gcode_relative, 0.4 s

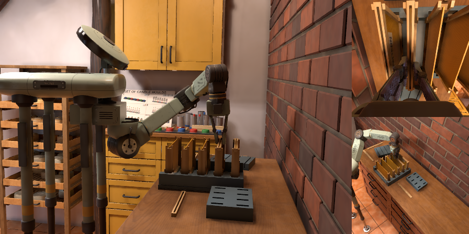R 615 -187 164, 9 -2 -100, -98 17 -9, 13. Base. Camera 439 -1553 411, 1 99 -12, 100 0 2

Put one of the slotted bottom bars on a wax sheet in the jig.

G91 G1 X0.0 Y0.0 Z0.0 A0.0 B0.0 C0.0 S30.5
